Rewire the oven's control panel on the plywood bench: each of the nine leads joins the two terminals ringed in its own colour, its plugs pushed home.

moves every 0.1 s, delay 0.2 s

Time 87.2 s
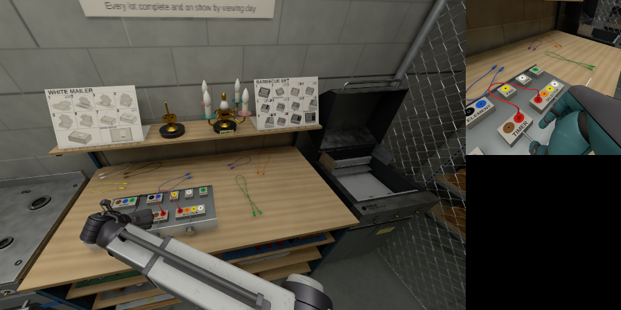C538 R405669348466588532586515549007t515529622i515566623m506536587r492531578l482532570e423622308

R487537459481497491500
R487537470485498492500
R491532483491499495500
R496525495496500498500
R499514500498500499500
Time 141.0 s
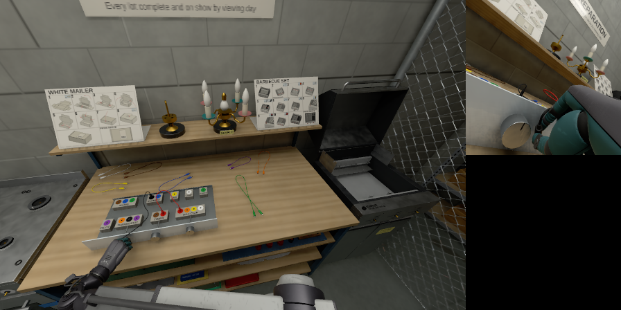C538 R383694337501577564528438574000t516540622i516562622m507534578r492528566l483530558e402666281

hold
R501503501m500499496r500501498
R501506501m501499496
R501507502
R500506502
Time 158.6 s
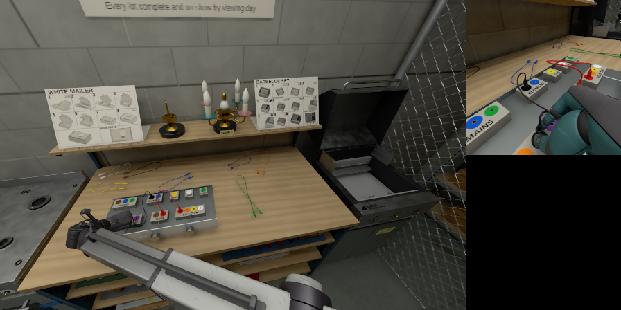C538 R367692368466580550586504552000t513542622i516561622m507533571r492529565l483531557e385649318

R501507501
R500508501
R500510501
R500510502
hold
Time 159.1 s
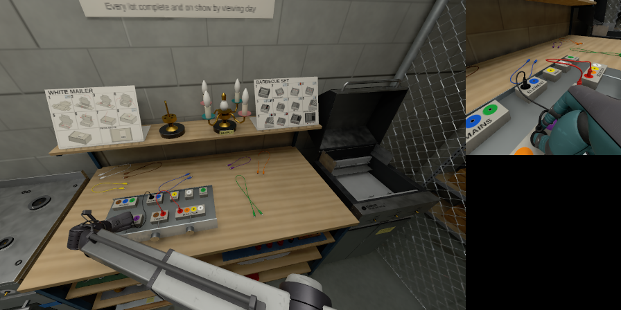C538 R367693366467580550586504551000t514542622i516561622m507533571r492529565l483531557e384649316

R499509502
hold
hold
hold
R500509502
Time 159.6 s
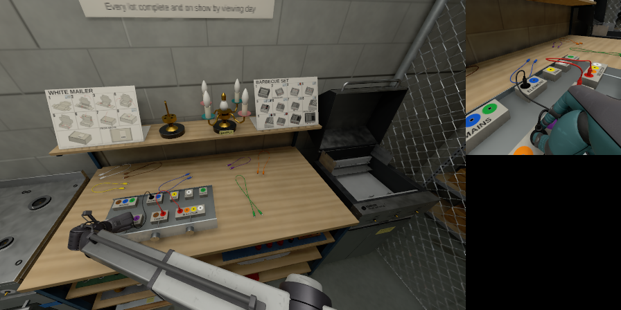C538 R367693366467580551586503551000t515542621i516561622m507533571r492529565l483531557e384650316

R500510502
R500512502
R499510502
hold
hold
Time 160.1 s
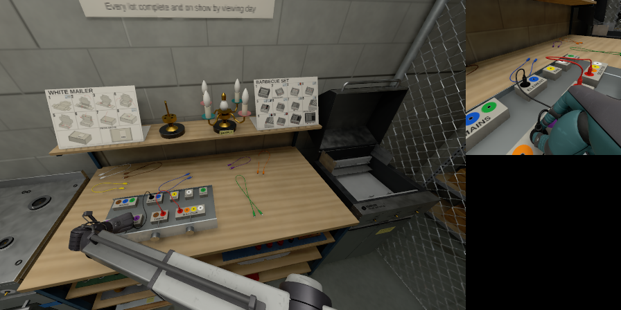C538 R367694366467580551586503551000t516542622i516561622m507533571r492529565l483531557e384651316

R500505502t504532482i506466485
R500503502t502518490i504477492m500500503r499500503l500500502
R500502502t500499498i501495499m500502510r499501506l500500507
R500501502t499489500i499503500m500502511r499502512l500500510
R499500502t498488501i498504501m499503509l500501510
Rt499488501i498504500m499502508r500501507l500501507
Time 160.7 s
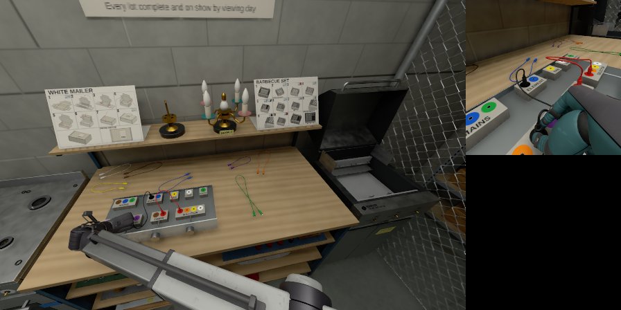C538 R367694366467580550586503551000t516541621i518562622m507533574r492529567l483531559e385650316

Rt500495500l500501505
Rt500499500m500501504
Rt500502500i499500500
hold
R501500501r500500499
hold
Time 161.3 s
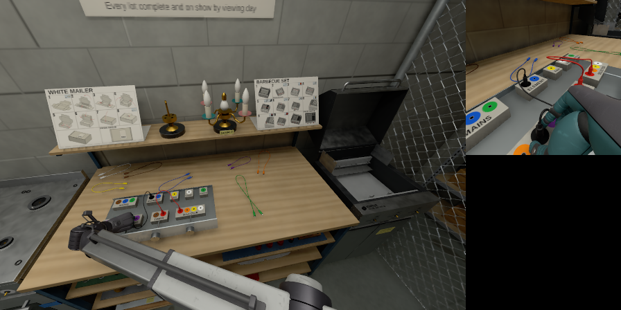C538 R368695368467580550586504552006t515529622i515566623m506536586r492531579l482532570e385651318

R502498500t500498500i499502500
R506489494
R510476489
R511460490499499500500
R511449498498497499500
R517451516494491495500
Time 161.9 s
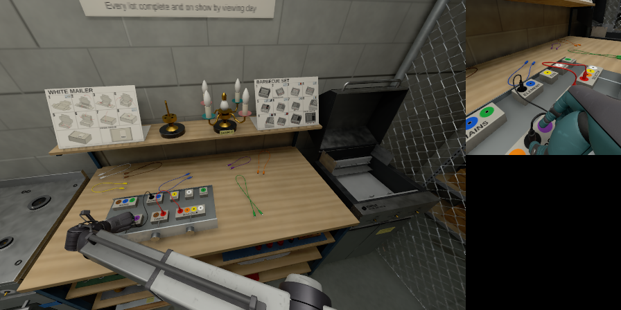C538 R371685364466580549585504552008t515528622i515567623m506536587r492531579l482532570e389642315

R524459534491484492500i500499500
R530469543491479491500
R535477543492476490500
R539484541494475489500
R542490540495475489500
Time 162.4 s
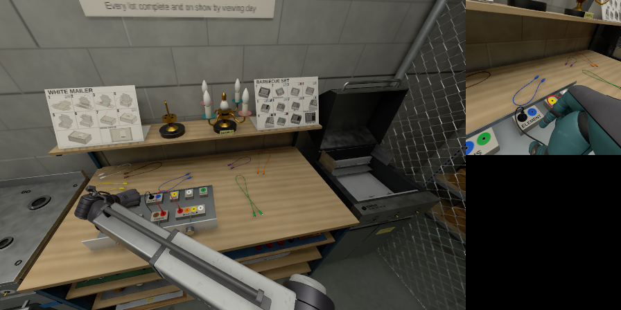C538 R382666377466589529569503572008t515528622i515567623m506536587r492531579l482532570e402623327

R546495537496475488500
R548499535498475488500
R551504532499475488500
R551508528500476487500
R548511523501479488500
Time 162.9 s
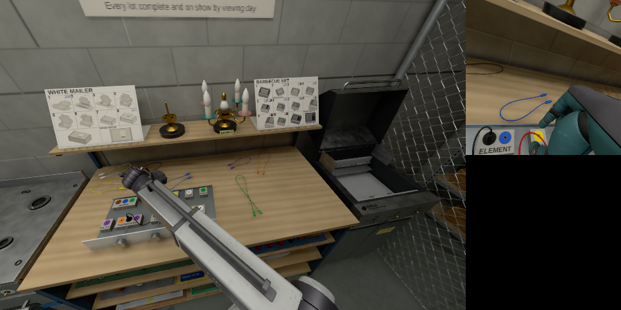C538 R408663397479598507524498597008t515528622i515567623m506536587r492531579l482532570e435616350

R541512519501482490500
R531511513501487492500
R522509508501491495500
R512506504500496497500
hold
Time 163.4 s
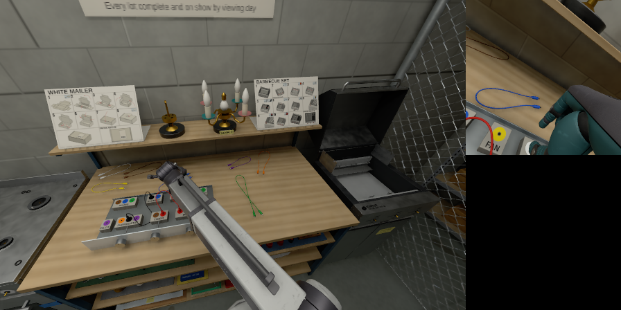C538 R428669406494600505494495600008t515528622i515567623m506536587r492531579l482532570e453621357

hold
hold
B501500500
B506500500
B514500500
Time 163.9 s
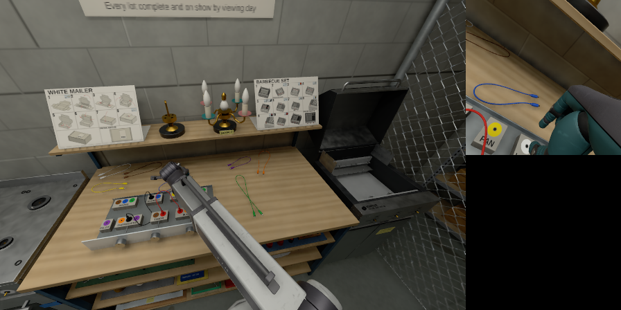C538 R429669406495600504493495600008t515528622i515567623m506536587r492531579l482532570e454621358

B517500500
B511500500
hold
hold
hold
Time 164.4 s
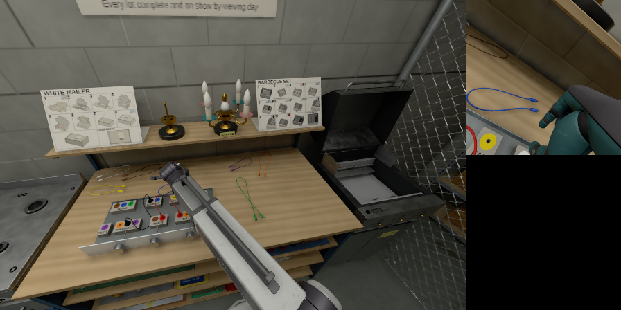C538 R430669404495600504494496600008t515528622i515567623m506536587r492531579l482532570e455620355

hold
hold
R514493504502495498500
R530486507504490496500
R545483515507484493500
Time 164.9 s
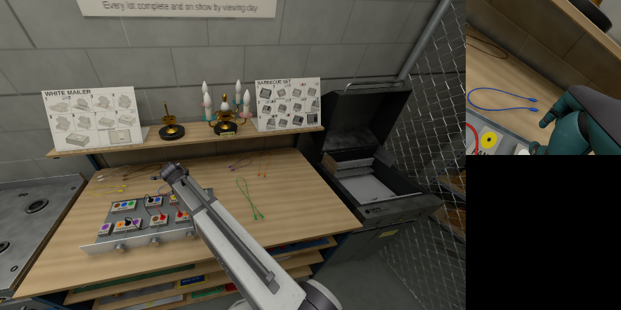C538 R430668404495600505493495600008t515528622i515567623m506536587r492531579l482532570e454620356

R553485524510479489500
R556491533511479486500
R553497539511480485500
R550504543510482484500
R548509546510484483500
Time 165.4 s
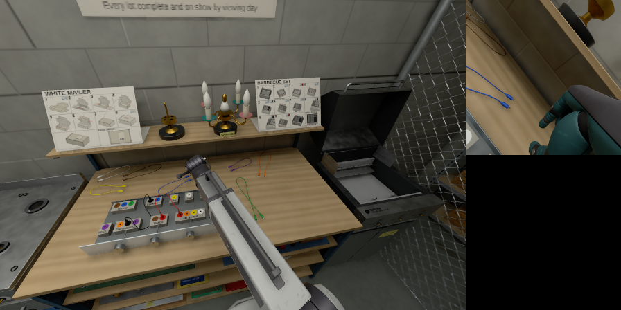C538 R456661417509597521459485590008t515528622i515567623m506536587r492531579l482532570e476616360

R545514548509486484500
R542519549508487484500
R540524549507489485500
R539528548506491485500
R538531547505492486500
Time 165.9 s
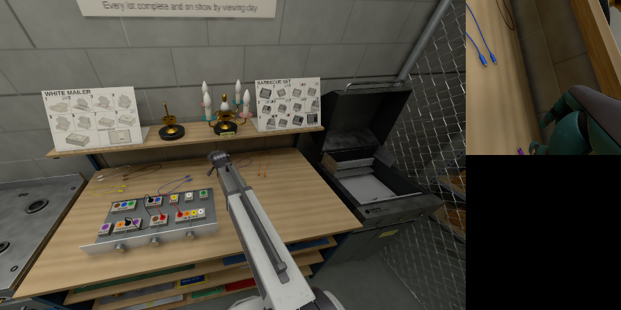C538 R481667442528587541432488572008t515528622i515567623m506536587r492531579l482532570e495623378

R535534545504493487500
R530536538502494489500
R523535530501496492500
R513531518501498496500
R505525507501499498500
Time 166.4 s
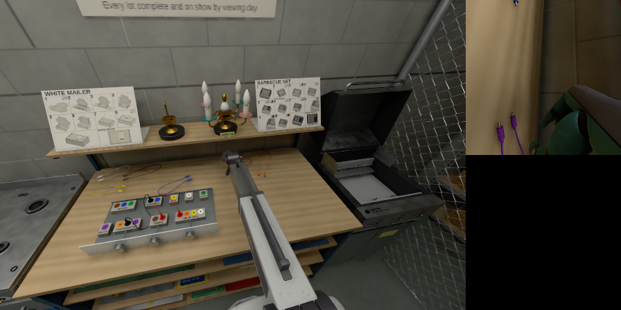C538 R500685465540576551422500562008t515528622i515567623m506536587r492531579l482532570e507639399

R501513501
hold
R500500500
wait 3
R500500500
R499500500
hold
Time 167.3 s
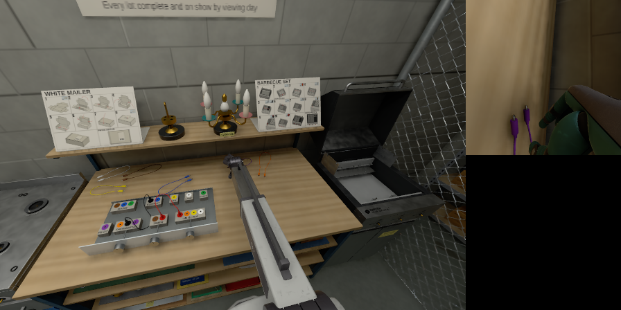C538 R502693469542574552421501561008t515528622i515567623m506536587r492531579l482532570e509648404

hold
hold
R501507500500501500500
R501514499
R501516498500502500500
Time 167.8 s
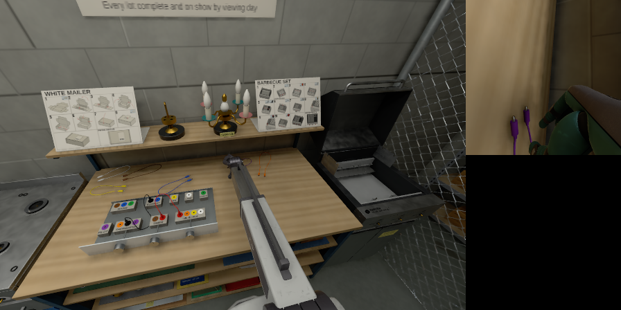C538 R502694468542574552421501561008t515528622i515567623m506536587r492531579l482532570e509649404

R502516498
R501514499500501500500
R501511500
R500509500
R501507500
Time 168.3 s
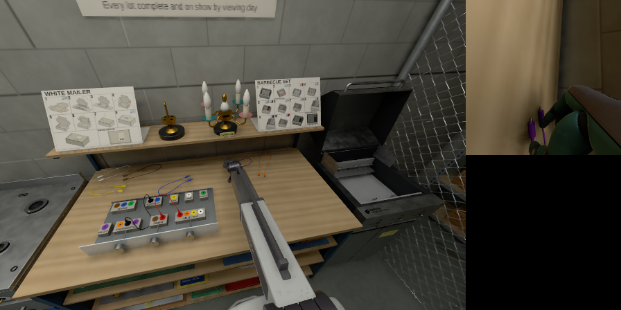C538 R502701468543574552422501563008t515528622i515567623m506536587r492531579l482532570e509655403

R500505500
R500503501
R500502501
R501502501
Rt502501500i500501500
hold
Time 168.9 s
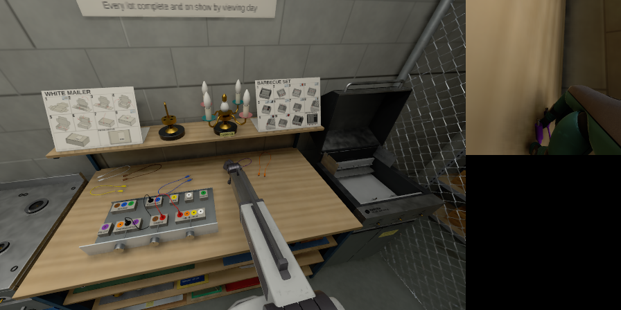C538 R502704467543574552422501563008t514528622i515567623m506536587r492531579l482532570e508658403

Ri500498500
Rt502505500i501495499
hold
Rt501505500
Rt501505500i500499500
Rt502505500i500501500
Rt502505500
Rt502505500i500499500
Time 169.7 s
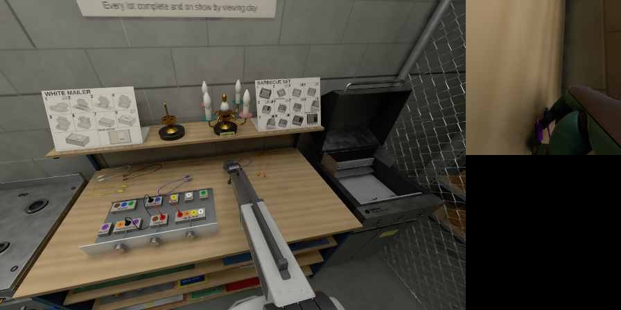C538 R502704468543574552422501563003t513532622i516564622m506536587r492531579l482532570e508658403

Rt502505500i500501501
Rt502506499
Rt502506500i500498500
Rt502506499i501496499
Rt502501499
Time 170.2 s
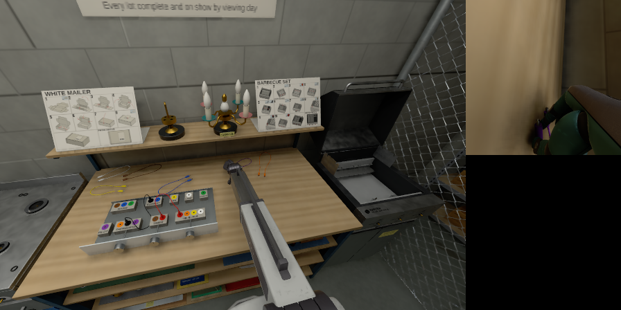C538 R502704467543574552422501563000t513537622i515564623m506536587r492531579l482532570e508658403

Rt502504498
Rt503509497i501493499m500499497r500499497l500500498
Rt503513495i502489498m500498496r500499496l501499496
Ri502488497m500498496r500499496l502499496
R501500501i502488497m500498496r500499496l502500496
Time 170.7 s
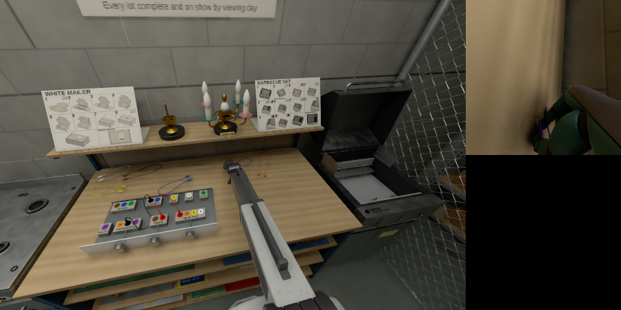C538 R502704468543574552422501563000t514539622i516563622m506537586r492531577l482532569e508658403

R501499501t503512496i502488497m500498496r500499496l502500496
R501496501m500498496r500499496l501499496
R501493500t502509497i501493498m500498496r500499496l501499496
R500492500t501506498i500497499m501499496r500499496
R500492500m501499496r500499496l500501499
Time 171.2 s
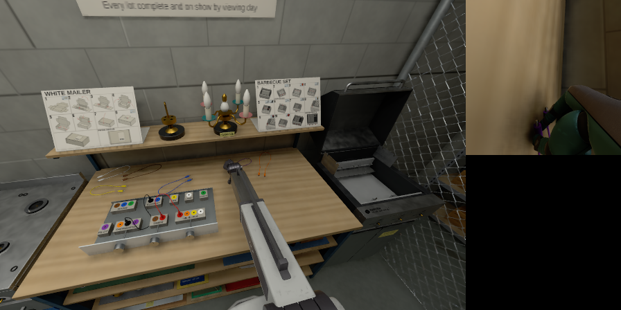C538 R502703468543574551422501563000t514539622i516561622m506535582r492529573l484531563e509657403

R500495500m501499496r500500497
Rm500499496l500501501
hold
hold
R507489502499500499500
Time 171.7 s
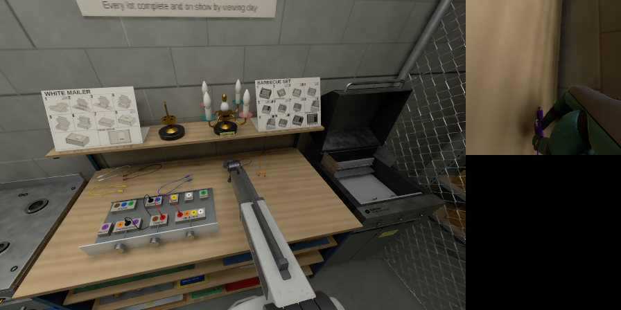C538 R502700467543574551422501563000t514539622i516562622m507534577r492529569l483531560e508654403

R517477503498498497500
R532471503496496495500
R546471501493494493500
R553475497491490493500
R554480493490487493500t500507498i501494499r500501498l500500502
